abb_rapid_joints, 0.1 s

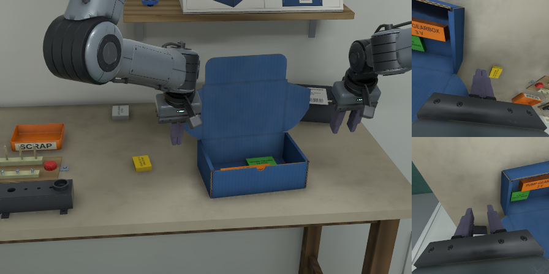R joints -55 21 -25 124 27 -45 5, 137 -201 151, 34 0 -94, -2 100 0, 32. L joints -37 24 -33 115 27 -55 18, 201 181 117, 31 1 -95, -5 100 -1, 0. Torso joints 683. Base. Camera -969 351 746, 87 -18 -47, -19 -98 2
T_ROB_R: MoveAbsJ [-55.0,20.6,-24.8,123.9,27.0,-45.3,5.0], vmax, fine, tool0;
T_ROB_R: g_MoveTo 32.3;
T_ROB_L: MoveAbsJ [-37.0,23.8,-33.2,114.8,27.2,-55.0,17.8], vmax, fine, tool0;
T_ROB_L: g_MoveTo 0.0;
Set_torso [683.3];
Set_base [0.0,0.0,0.0];

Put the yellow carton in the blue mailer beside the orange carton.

T_ROB_L: MoveAbsJ [-36.7,22.6,-22.0,110.8,9.0,-55.4,26.9], vmax, fine, tool0;
T_ROB_L: g_MoveTo 40.0;
Set_base [0.0,0.2,0.0];
